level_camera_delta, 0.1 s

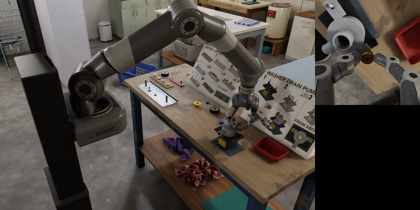R 367 719 1006, 0 100 0, 100 0 -9, 22, tips 0 -24 176, 30 121 160, 0 22 178, -30 121 161. Base. Camera 866, -1 51 86, 100 2 0

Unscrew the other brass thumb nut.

R500500499500451500482t500520492i500495504m500472487r500495504 B500500500
